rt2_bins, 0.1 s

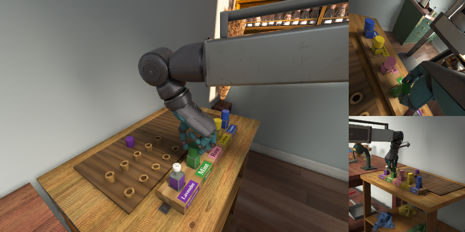R 636 106 94, 13 5 -99, -91 -38 -14, 24, tips 14 26 123, 24 64 123, 6 65 123, -8 28 64, -17 31 57. Camera 498 428 367, 47 -75 -46, -85 -52 -2

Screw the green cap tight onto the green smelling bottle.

0 128 128 128 128 128 129 188 128 128 128 128 128 128 128 128 128 128 128 128 129 128 128
